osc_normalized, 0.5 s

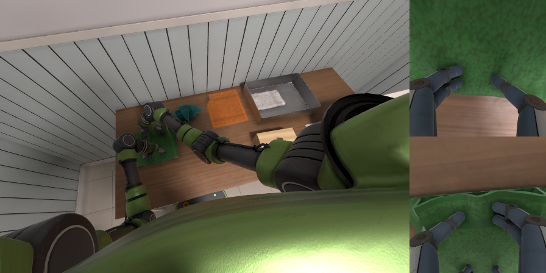R 577 156 22, 0 0 -100, -7 -100 0, 44, tips 0 -30 145, 12 31 146, -12 31 146. L 427 168 21, 0 0 -100, -7 -100 0, 45, tips 0 30 145, 12 -32 146, -12 -32 146. Base. Camera 90 -18 835, 41 -13 -90, -31 -95 0

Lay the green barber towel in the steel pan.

[0.002, 0.001, -0.002, 0.000, 0.000, 0.000, 0.63, 0.000, -0.020, 0.013, 0.000, 0.003, 0.008, 0.000, 0.002, 0.009, 0.002, 0.004, -0.002, 0.000, 0.000, 0.000, 0.58, 0.000, 0.015, 0.008, 0.000, -0.001, 0.002, 0.000, 0.004, 0.004, 0.000, 0.000, 0.000]
